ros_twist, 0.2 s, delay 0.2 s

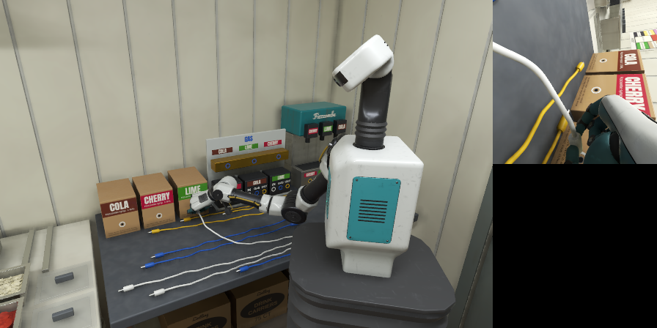R 604 -468 48, 39 -53 -75, 81 59 0, 4, tips 18 33 107, 18 59 108, 7 45 63, -11 43 56, -22 42 51. Base. Camera 134 723 753, 19 -92 -35, -98 -20 0

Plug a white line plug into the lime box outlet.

twist: {linear: {x: 0.009, y: -0.016, z: -0.001}, angular: {x: -0.11, y: -0.09, z: 0.04}}
gripper: {position: 0.000}
thumb: {thumb_x: 0.000, thumb_y: 0.000, thumb_z: 0.000}
index: {index_x: 0.000, index_y: 0.000, index_z: 0.000}
middle: {middle_x: 0.000, middle_y: 0.000, middle_z: 0.000}
ring: {ring_x: 0.000, ring_y: 0.000, ring_z: 0.000}
little: {little_x: 0.000, little_y: 0.000, little_z: 0.000}
cmd_vel: {linear: {x: 0.000, y: 0.000}, angular: {z: 0.00}}
